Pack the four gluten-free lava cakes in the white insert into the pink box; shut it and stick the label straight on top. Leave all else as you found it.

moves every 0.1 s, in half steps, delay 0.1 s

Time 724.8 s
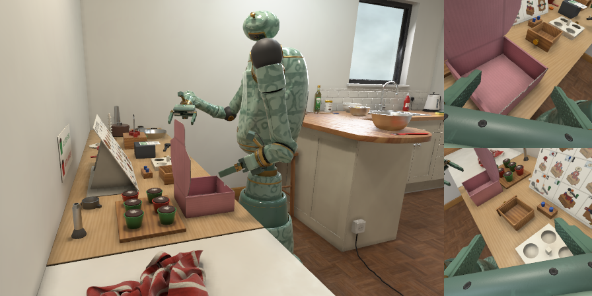C513 R451555618490552415401501512110e517550697 L512578494426549545553503585110e535481464

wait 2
R494498500501502499500
R484496498503504497500e480486505
R473494498507504496500e469474511
R463492502510508493500e459464512
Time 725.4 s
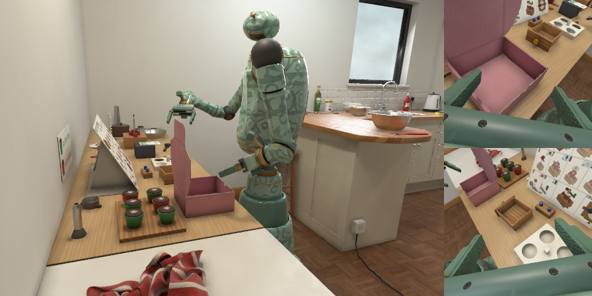C513 R449554618490554416401502514110e515549697 L512578494426549545553503585110e535481464

R452490505511512492500e453456515
R442488512514516492500e448446518
R430484523516522493500e446434522
R420478536517528495500e449422525
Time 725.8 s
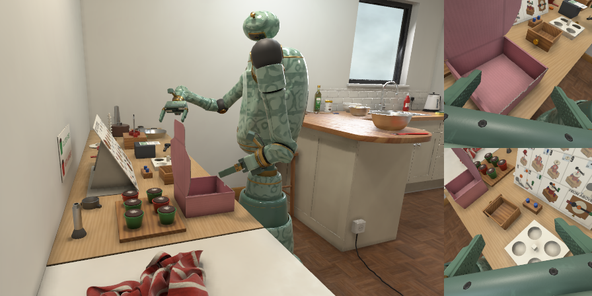C513 R437552620485562423403506525110e505539700 L512578494426549545553503585110e535481464

R412472553517534495500e455414525
R406464570517540495500e460408525
R403454584516546499500e467406527
R400442601513550502500e477404528
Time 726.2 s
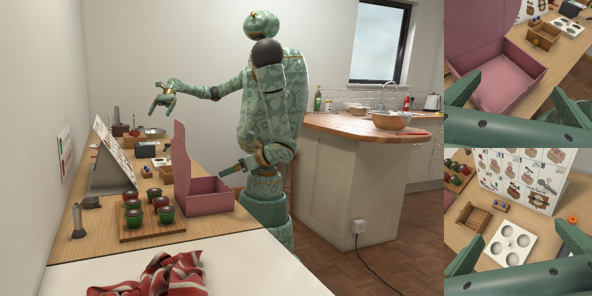C513 R417545633468572439414506551110e494520706 L512578494426549545553503585110e535481464

R404430614507552504500e487406527
R413420619504552507500e500410525
R425414624503550509500e505416523
R438412622500548511500e510426521
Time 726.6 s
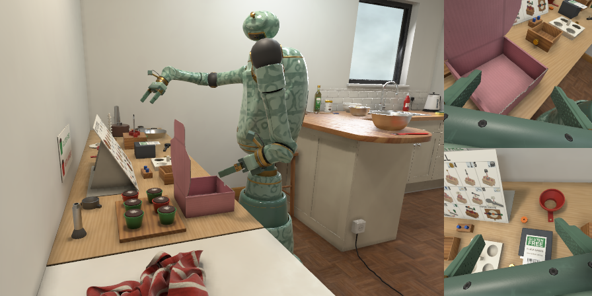C513 R397529659445573459441501581110e491500712 L512578494426549545553503585110e535481464

R452418611497542511500e517440520
R464424600497536511500e515450516
R477438582497528511500e513460513
R485454559497522508500e513472510
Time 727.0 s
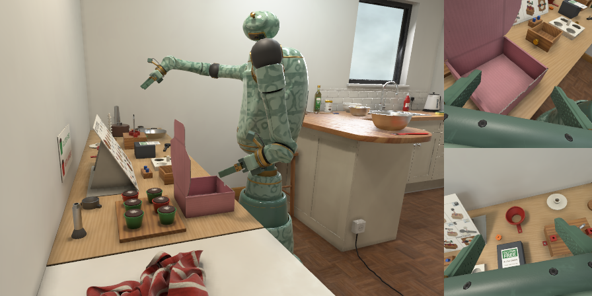C513 R387511683429567477468499595110e494486716 L512578494426549545553503585110e535481464

R491472537497514506500e504484504
R497486517
hold
hold
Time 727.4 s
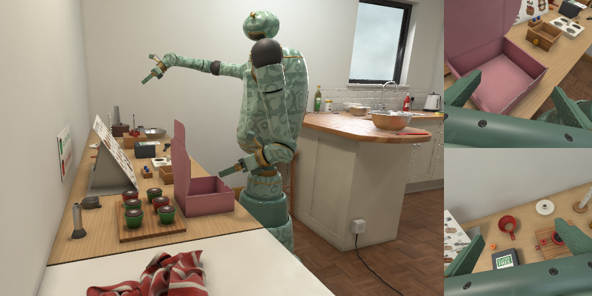C513 R386506690425564482477500597110e496481717 L512578494426549545553503585110e535481464

hold
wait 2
B499502501
B497506502
B494509502
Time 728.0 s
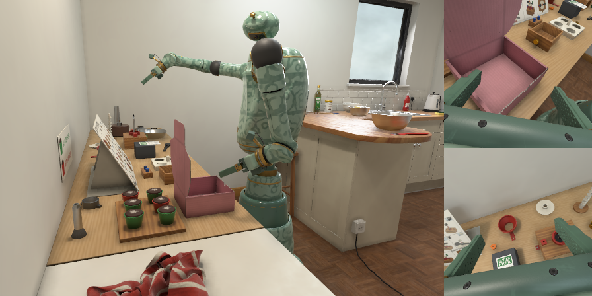C513 R386506689426564482476500597110e496481717 L512578494426549545553503585110e535481464

B492512503
B491516505
B489519506
B487522506
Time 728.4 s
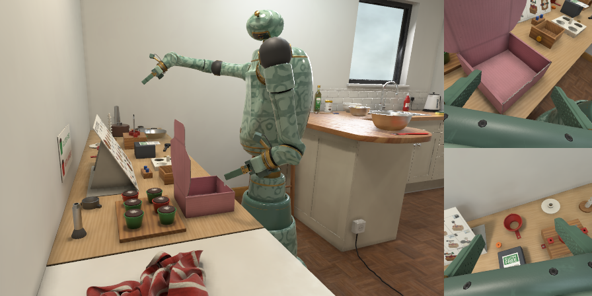C513 R388506682426564481475500597110e498481711 L516578488425549544552503585110e539481458

B486525507
B484527508
B482530509
B481532509
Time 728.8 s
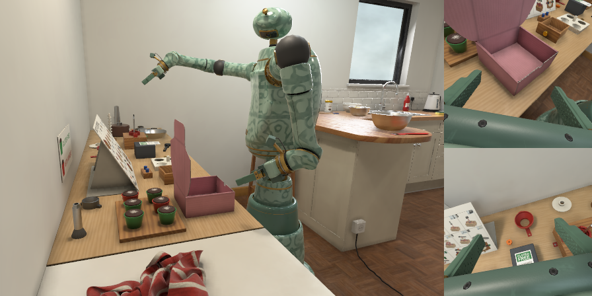C513 R393506665426564479473500596110e501481698 L526578474424549542550503587110e549481447

B480534510
B479536510
B478538511
B477539511
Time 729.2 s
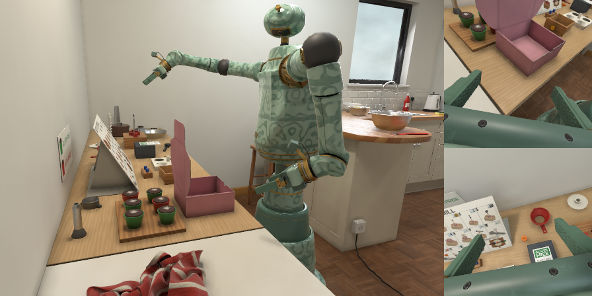C513 R400506645427564477470500595110e507481681 L539578458423549540547503588110e562481431

R501498499 B476540512
L501498501 B475541512
B476541512
B476541512
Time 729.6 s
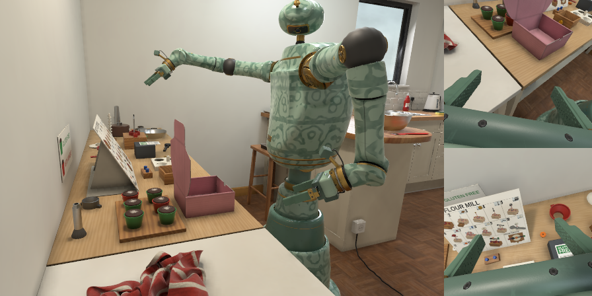C513 R410506620428564474466500594110e515481661 L555578439421549537544503590110e579481413

B475541512
B476540512
B476541512
B477540511
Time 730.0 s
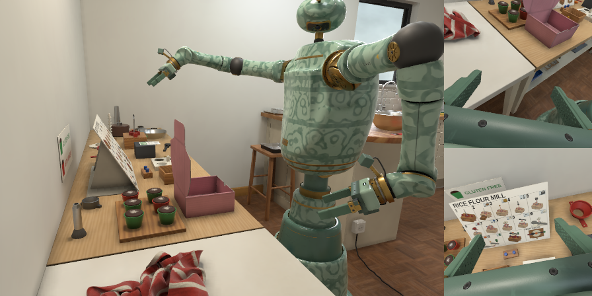C513 R420506596429564472463500593110e523481641 L572578421420549534541503591110e597481396

B477538511
B478536511
B479535510
B481533509
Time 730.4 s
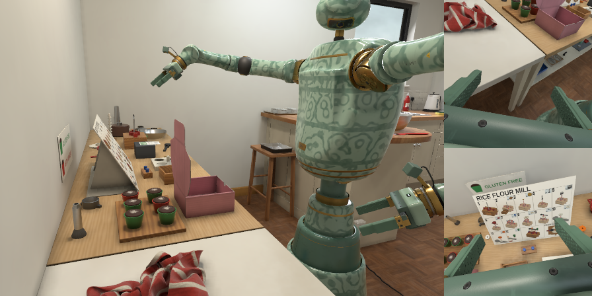C513 R430506575430564469460500592110e532481623 L588578404419549531538503593110e614481380

B482531509
B483528508
B485525507
B487523507
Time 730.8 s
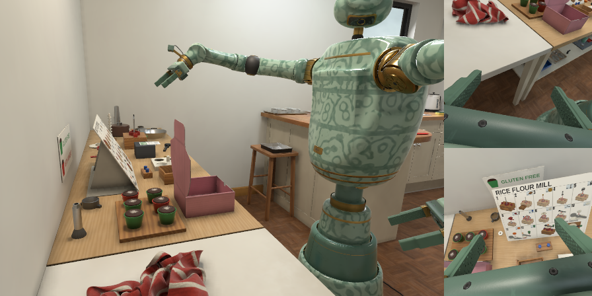C513 R439506558431564467457500591110e540481608 L601578391418549529535503594110e628481368

B488520506
B490517505
B492514504
B494510503
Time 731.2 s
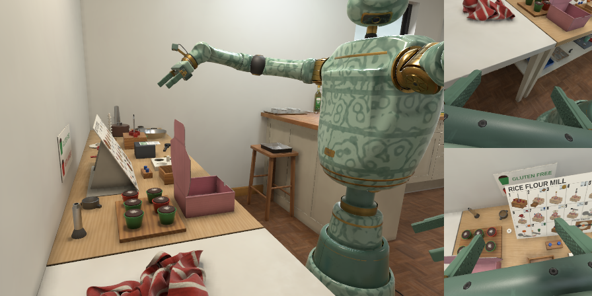C513 R444506547431564466456500590110e545481598 L610578383418549528533503594110e638481360

B496507502
hold
hold
hold
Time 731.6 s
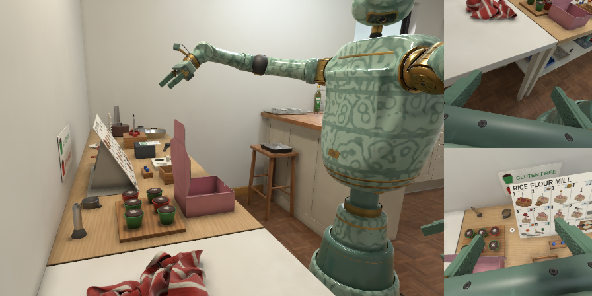C513 R446506544431564466455500590110e547481595 L612578381417549527533503594110e641481357

hold
hold
hold
hold
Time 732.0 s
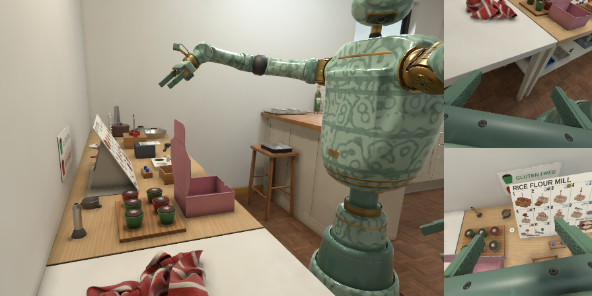C513 R446506544431564466455500589110e547481595 L612578381417549527533503594110e641481357

L499498504500502503500
L494496508499504507500
L490494513497508511500
L487492518498510516500
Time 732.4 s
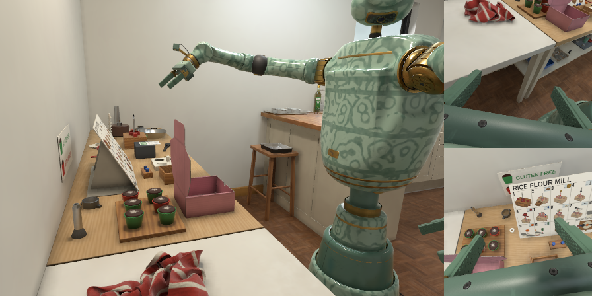C513 R446506544431564466455500589110e547481595 L611577383416546529535505594110e642481357

L484490524497512520500e528518503
L480488531496516524500e535520505
L477488539495518530500
L474486545494522534500
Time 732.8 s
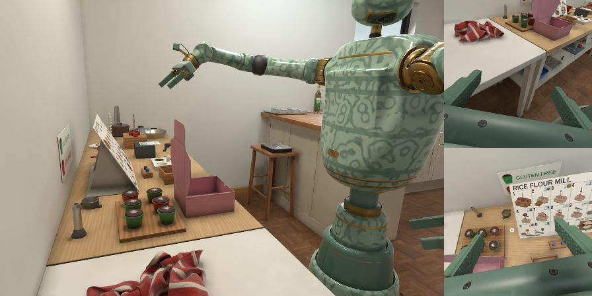C513 R446506544431564466455500589110e547481595 L607575389413533537543514589110e647485357

L471484551493524538500
L468482559491526542500
L468480568490528547500
L467480575487530552500e515566513
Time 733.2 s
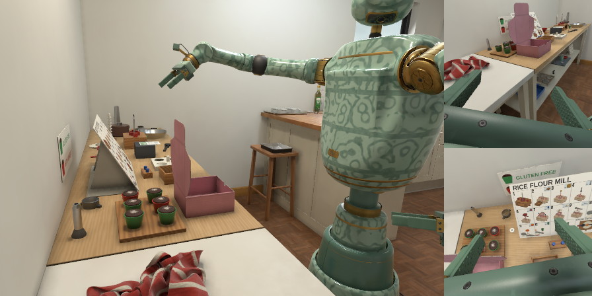C513 R446506544431564466455500589110e547481595 L600571401415508552552534578110e653494358

L465480582485532556500e498572513
L461480589485534562500e483576514
L462480593484536566500e473578518
L464480600481538572500e459578521
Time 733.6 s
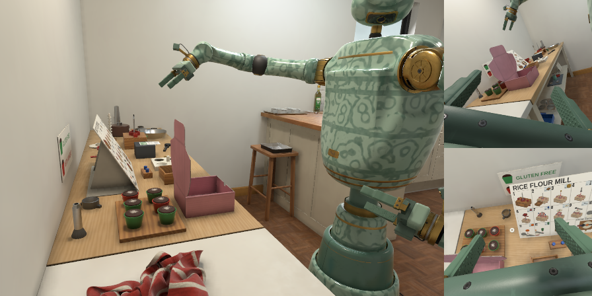C513 R446506544431564466455500590110e547481595 L593567419434480572546565561110e654510361

L465482602478538575500e443572522
L465484602477538579500e426566525
L468488599475540583500e412556527
L467492594475542586500e398544530
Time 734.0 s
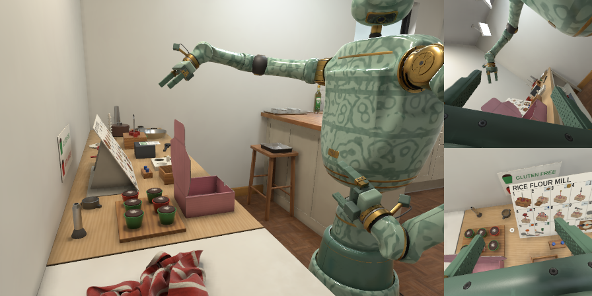C513 R446506544431564466455500590110e547481595 L585563442475465590512591539110e641527367

L465498590474544590500e385530534
L461504580472542592500e379510537
L454508570472544592500e377492540
L446510562471546593500e372476544
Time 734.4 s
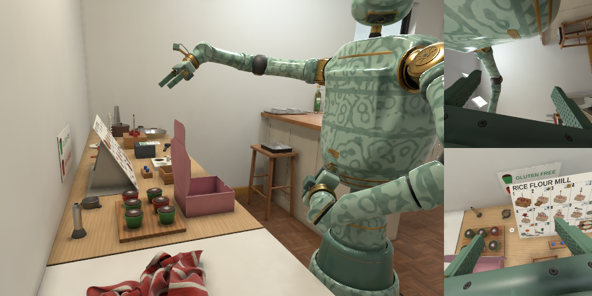C513 R446506544431564466455500590110e547481595 L578563459521480596463589527110e617534374

L436510549468546593500
L425508537467546592500
L413502526467548592500
L402494517465548587500
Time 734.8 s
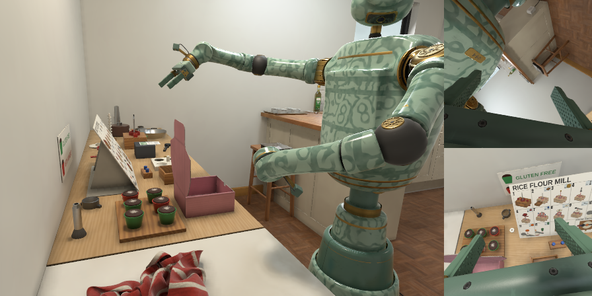C513 R446506544431564466455500590110e547481595 L561566471553535577418545535110e590526385

L394482509464546583500
L388470503461546580500
L387456499460544576500
L390442499461540572500e457408559
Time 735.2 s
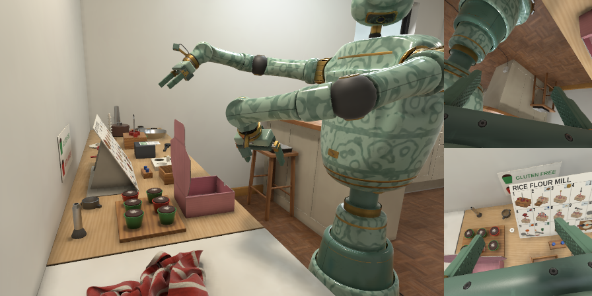C513 R446506544431564466455500590110e547481595 L540563473541578548418509557110e570506399

L393430499461536566500e471414556
L398420499461534560500e480414556
L411414501464530555500e487420552
L422414501467526549500e494432545
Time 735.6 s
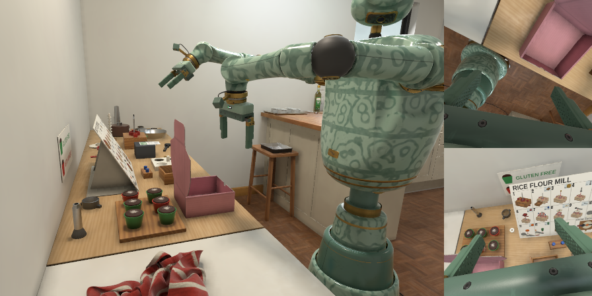C513 R446506544431564466455500590110e547481595 L514545473499599510442491581110e563486413

L433416504468522542500e501442541
L446422505471518537500
L458430505476514532500
L469442505480512525500
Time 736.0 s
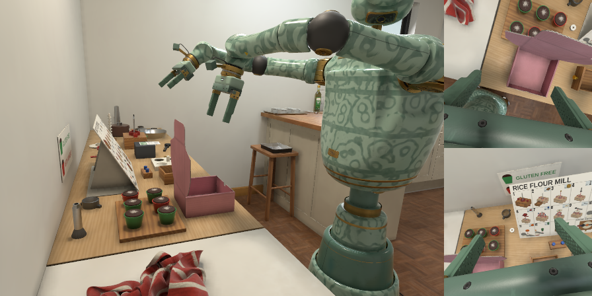C513 R446506544431564466455500589110e547481595 L499527474469594490459496591110e562472423

L479454504486510517500
L486470503491504511500
L493486501496502507500
hold
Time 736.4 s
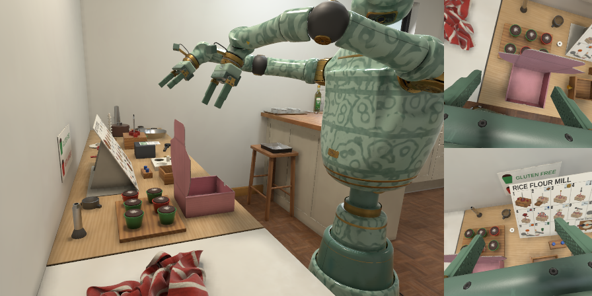C513 R446506544431564466455500589110e547481595 L495519475457589483464500593110e564465427

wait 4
L503498500
hold
hold
hold
R500500500 L501502499
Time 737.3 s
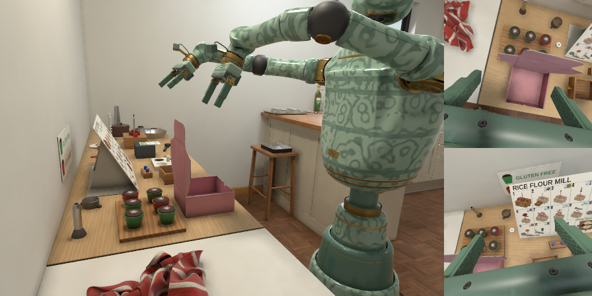C513 R446506544431564466455500590110e547481595 L495518475456588483465500594110e564465427

R500508500e499512501 L501508499e497512497
R501516499e497524503 L500516500e496520496
R500526500e497534503 L500524500e494524497
R500532500e496538504 L500532500e494526497
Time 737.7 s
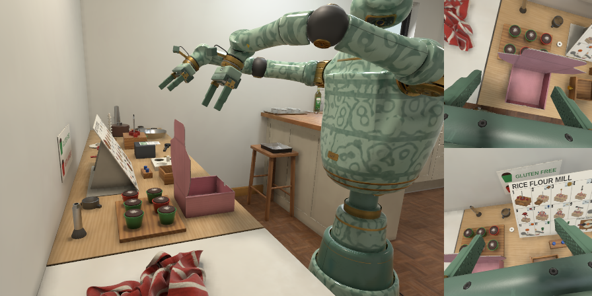C513 R445509544431564466455500590110e546484595 L495521475456588483465500594110e563467427

R501542499e494546506 L501542499e493536496
R500548500e494554506 L500548500e492544494
R500544500e494548506 L500544500e490538496
R500538500500500500500e494542506 L501538501e493532496
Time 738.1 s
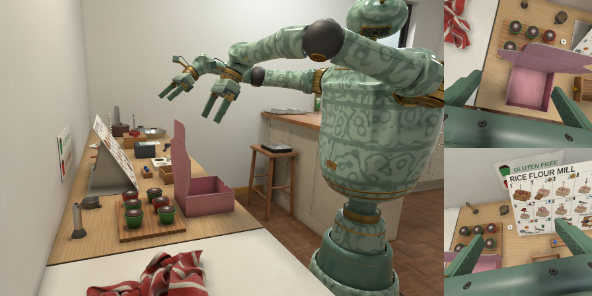C513 R445519544432564466455500590110e545494596 L494531474456588483465500594110e561475426

R503540500e493546504 L503538500e490536496
R501534499e494542506 L500534500501500499500e492534494
R500536500e494542506 L500538500e490536496
R501536501e494542506 L501536499e490534496
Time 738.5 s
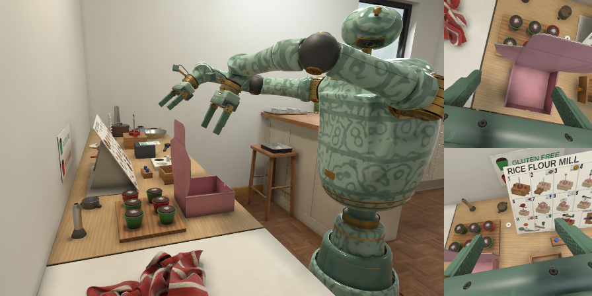C513 R445526544431564466455500590110e544504598 L494539475457589484465500594110e559483425

R500534500e494538506 L500532500e490532496
R501536499e493542504 L501536499e489536494
R500536500e494540506 L501534499e490534496
R501534501e494540506 L500534500e490532496
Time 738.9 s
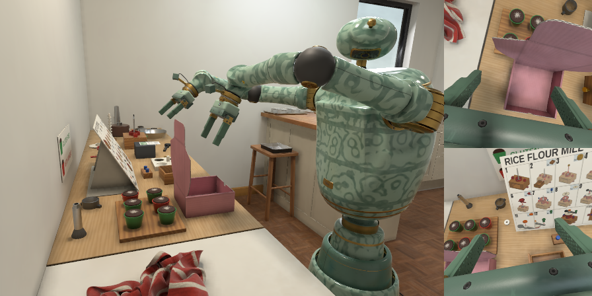C513 R445536544432565466455500590110e543513599 L494548474457589484465500594110e557491423

R503530500e493538504 L501532501e489530497
R500530500e493536504 L501530499e490530496
R500532500e493538504 L501532499e489532494
R500532500e493538504 L500532500e489530497
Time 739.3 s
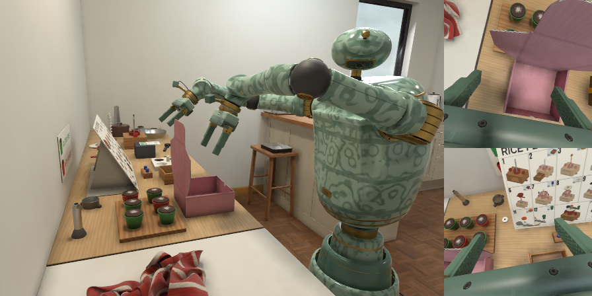C513 R445544544432565466455500590110e542522600 L494556474457589484465500594110e555497422

R503532500e493538504 L501532501e489532497
R503530500e493536504 L503532500e489530497
R501528499499500499500e493534504 L501528499e490528496
R500530500e493538504 L501530499e487532496
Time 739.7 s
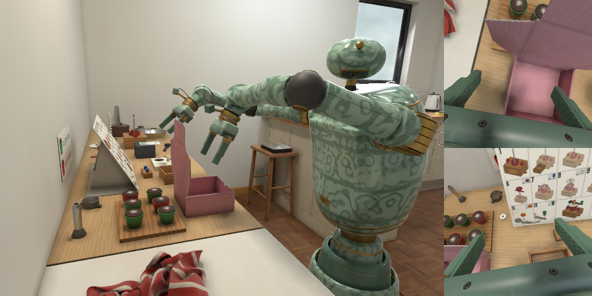C513 R445551544432565466455500590110e541530602 L494563474457589484465500594110e552504420

R500532500e494538506 L500532500e487532496
R503532500e494540506 L501532501e487532496
R501530501e494540506 L503532500e487532496
R500530500e493538504 L501530499e487530496
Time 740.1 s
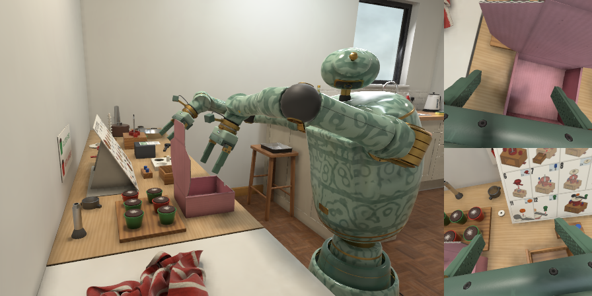C513 R445558544432565466456501590110e539539603 L494570474457589484465500594110e550511419

R500530500e494538506 L500532500e487530496
R503532500e494540506 L501532501e486532497
R503530500e494540506 L503530500e486530497
R503532500e494542506 L503532500e487532496
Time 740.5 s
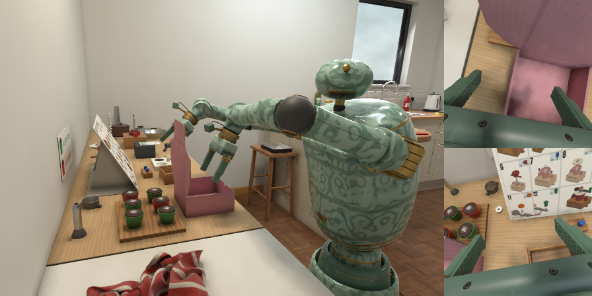C513 R445566544432565466456501590110e538548604 L494577475457589484465500594110e547518418

R501532501e494542506 L501532499e486532497
R501530499e493542504 L503530500e486530497
R501526499e493542504 L503528500e486530497
R503522500501500501500e494540506 L503522500e487528498
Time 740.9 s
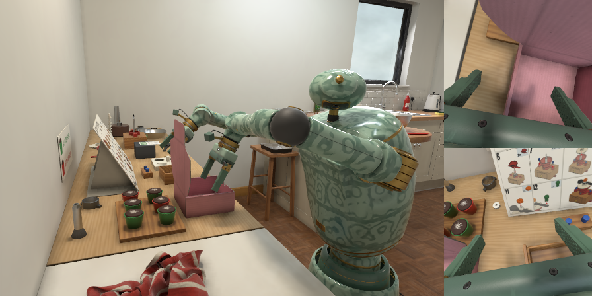C513 R445572544432565466455501590110e537557605 L494584474457589484465500594110e544525417

R503512503e494532506 L503514500499500501500e490520498
R504502501499500501500e497520503
R503498500
hold
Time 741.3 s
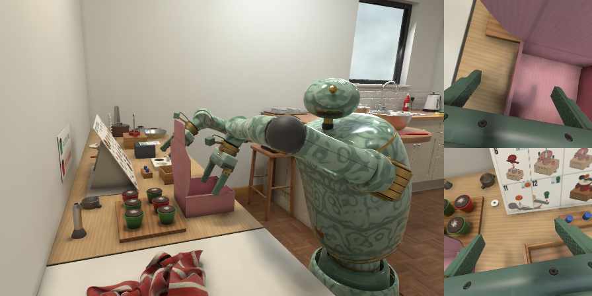C513 R446575544431564466456500590110e536564606 L495587474456588483465500594110e542529416

R501502499 L503502500
hold
L500500500500500500464
L499508499
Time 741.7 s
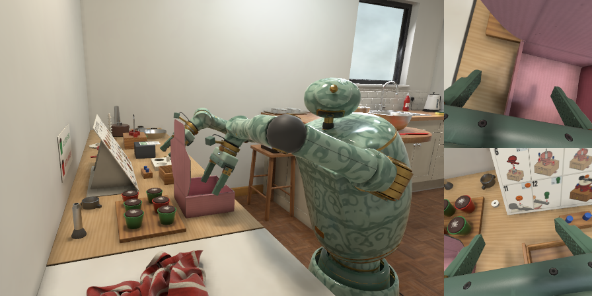C513 R446575544431564466456500590110e536564606 L495587474456588483465500594110e542529416

L494524494500500500460
L490534490500500500467
L489536489500500500460
L487536490500500500478
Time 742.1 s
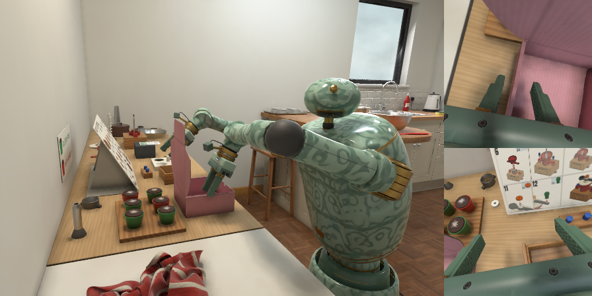C513 R446575544431564466456500590110e536564606 L493593473456588483465500594028e541532415

L487536493
L490528496
L496512499
hold
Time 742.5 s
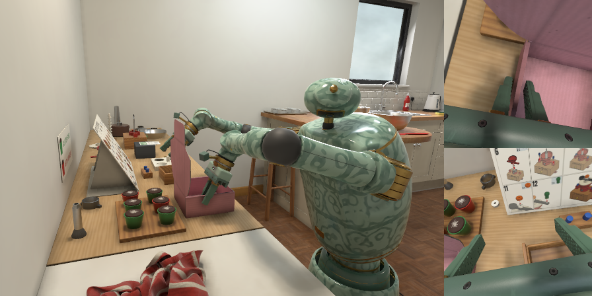C513 R446575544431564466456500590110e536564606 L490600472456588483465500594020e540537415

hold
L501500499500500500497
hold
L501498501500500500497
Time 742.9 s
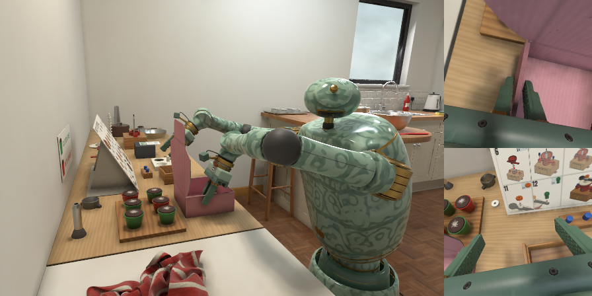C513 R446575544431564466455500590110e536564606 L490600472456588483465500594017e540537415

L501498501
L501498499500500500497
hold
L501498501500500500497
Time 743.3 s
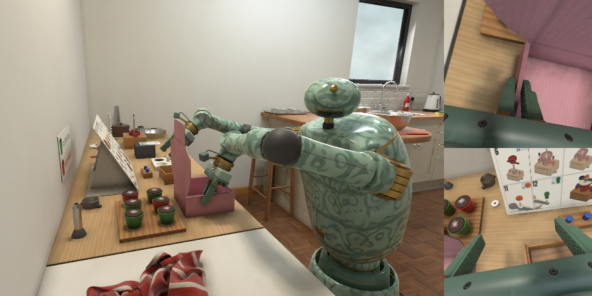C513 R446575544431564466455500590110e536564606 L490599472456588483465500594011e540537415

L501500501
L500500500500500500497
hold
hold
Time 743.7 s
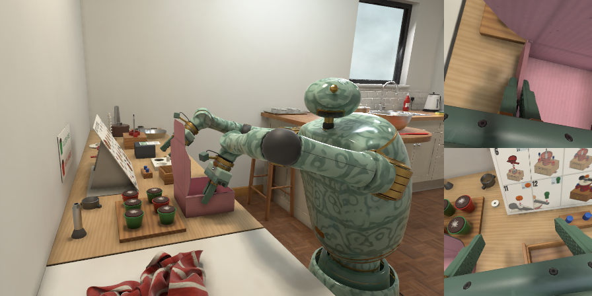C513 R446575544431564466455500590110e536564606 L490599472456588483465500594006e540537415

L503494500500500500507
L503484500
L506472500
L509464497
L509470494
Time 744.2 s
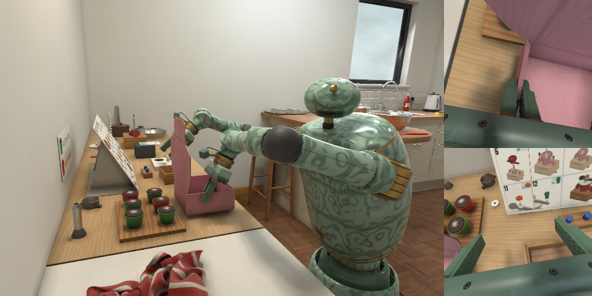C513 R446575544431564466455500590110e536564606 L491596472456588483465500594006e540535415

L506484497
hold
hold
L503498494
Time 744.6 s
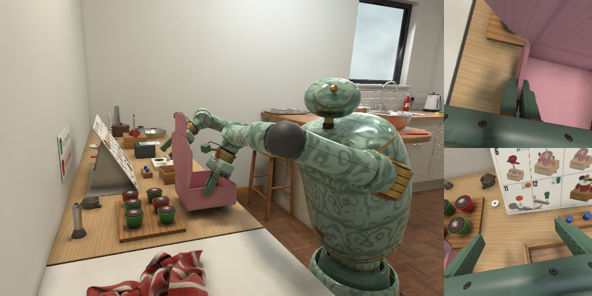C513 R446575544431564466455500590110e536564606 L492593471457589483465500594006e541532414

L515498461
L529498424
L536500408
L538500407
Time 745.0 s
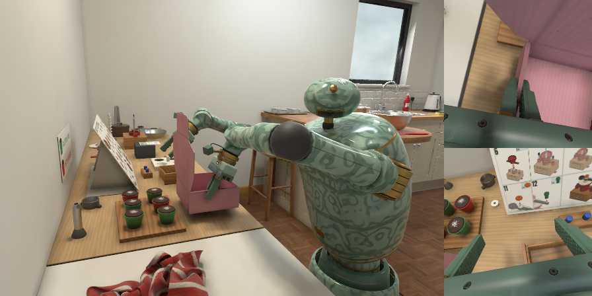C513 R446575544431564466455500590110e536564606 L495592462456588484465500594006e544532405

L538500407
R501500493500500500493 L538500407
R502508456501502499500 L536500406
R504518418503504497486 L536498406
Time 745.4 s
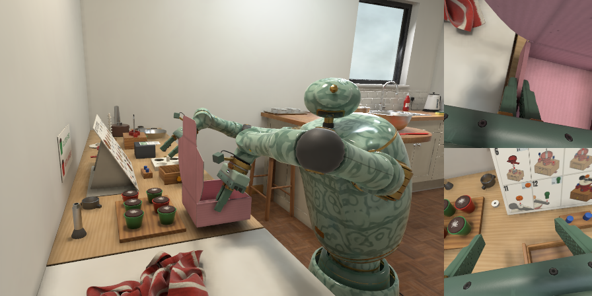C513 R446575544431564466455500590110e535564606 L503593442456588484465500594006e554532385

R502522400501506496500 L536500406
R504522398501506496480 L536500406
R505522400501504496500 L536498406
R504522401503504497492 L538500407e587518443
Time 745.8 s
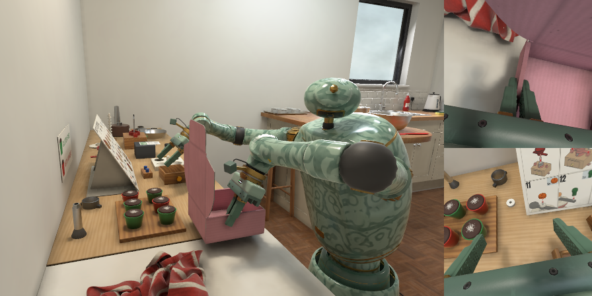C513 R445580523432567469459500591091e525566594 L510593421456588484465500594006e571535368

R504522401503506497500e476498459 L536500408e590520451
R505520400501506496493e460500416 L535502413e588526458
R504522398503506494500e463498408 L529510432
R502522405501504496500e472478418 L519516451
